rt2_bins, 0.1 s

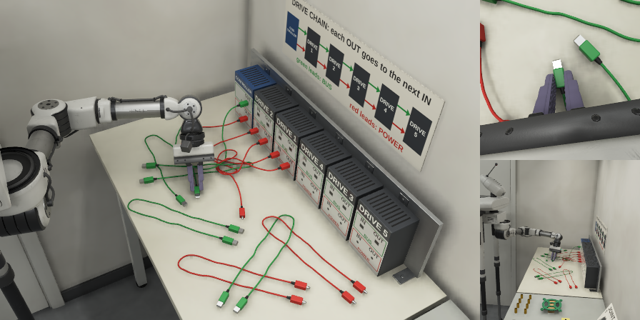R 671 143 20, -15 -48 -87, -95 31 -1, 14. Base. Camera 337 -820 1053, 32 66 -68, 90 -43 1

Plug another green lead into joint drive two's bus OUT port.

0 128 128 131 128 128 128 255 128 128 128
